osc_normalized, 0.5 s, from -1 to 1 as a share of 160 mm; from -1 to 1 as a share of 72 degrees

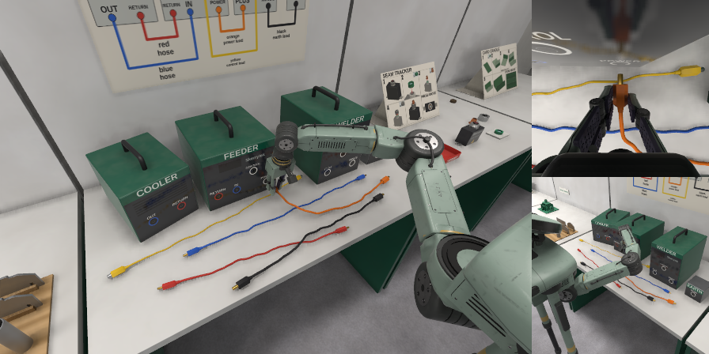R 793 77 914, 23 1 -97, 3 -100 0, 23. Base. Camera 176 449 1552, 68 -37 -63, -48 -88 0

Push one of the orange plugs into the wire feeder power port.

[0.071, 0.002, -0.005, 0.000, -0.001, -0.007, 1.00, 0.000, 0.000, 0.000]
